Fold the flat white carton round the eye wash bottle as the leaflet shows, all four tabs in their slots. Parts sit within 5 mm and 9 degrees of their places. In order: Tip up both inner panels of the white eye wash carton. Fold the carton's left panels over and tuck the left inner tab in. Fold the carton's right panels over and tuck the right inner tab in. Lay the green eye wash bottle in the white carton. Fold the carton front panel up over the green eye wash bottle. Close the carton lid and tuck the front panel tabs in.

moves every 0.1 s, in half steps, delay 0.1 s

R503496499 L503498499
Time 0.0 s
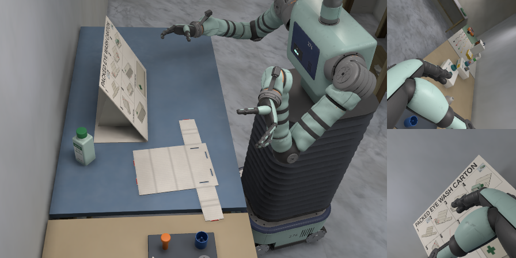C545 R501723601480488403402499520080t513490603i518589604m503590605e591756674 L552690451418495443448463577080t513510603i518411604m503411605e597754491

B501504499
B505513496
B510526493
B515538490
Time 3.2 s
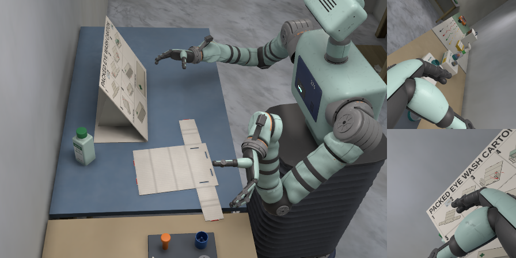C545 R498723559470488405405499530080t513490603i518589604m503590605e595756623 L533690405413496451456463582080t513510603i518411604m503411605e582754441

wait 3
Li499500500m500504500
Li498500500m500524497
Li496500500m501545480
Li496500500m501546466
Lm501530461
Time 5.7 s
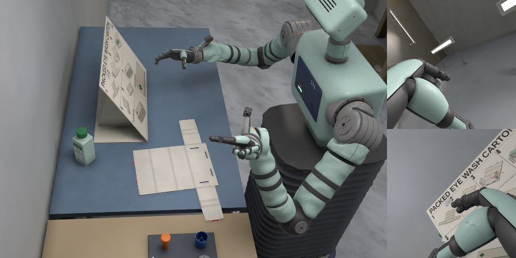C545 R498723559470488405405499530080t513490603i518589604m503590605e594756623 L528663414415454473451550571060t513511603i513412604m505463562e595753420

L444524609413534475500e548482442
L445558613415542465500e550478443
L450596610417546457500e550472445
L460628598422548450500e549468447
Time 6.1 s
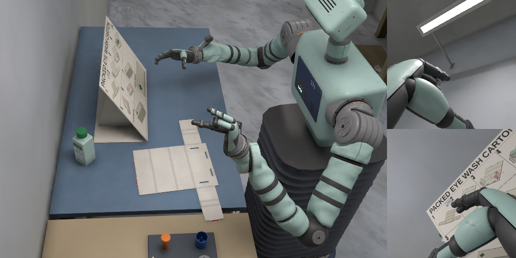C545 R498723559470488405405499530080t513490603i518589604m503590605e594756623 L517669436407467516476589539060t513511603i513412604m505463562e602750411

L476656579428546441500
L497672556433544436500e544464454
L517680536436540432500e539462459
L536676515442536431500e532458462
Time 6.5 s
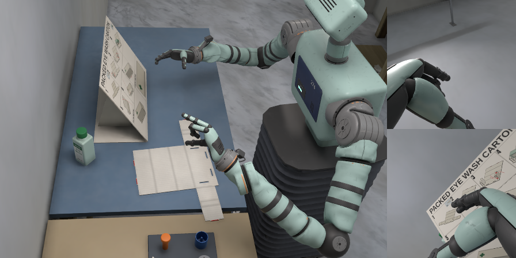C545 R498723559470489405405499530080t513490603i518589604m503590605e594756623 L512709456421532552526595481060t513511603i513412604m505464562e615742399

L548666495444532432500e523456466
L555648482447528437500e510456469
L556626474450522443500e499454473
L551602467451518451500e490456478
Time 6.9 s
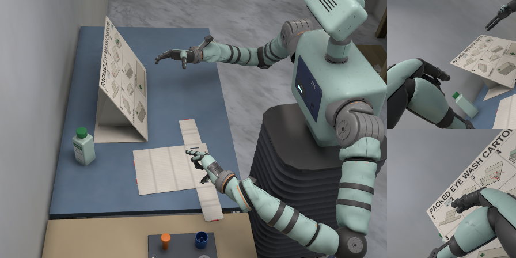C545 R498723559470489405405499530080t513490603i518589604m503590605e594756623 L523746454460582542555558440060t513511603i513412604m505464562e618733393

L542578462455514460500e485460483
L534560462460510467500e482466486
L525540466468506475500e484474491
L515522474479504484500
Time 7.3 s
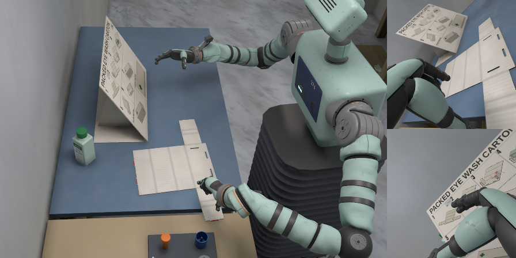C545 R498723559470489405405499530080t513490603i518589604m503590605e594756623 L533764445489598515559519422060t513511603i513412604m505464562e616726390

L509508487489502492500
L505500497
L504498501498500500500
hold
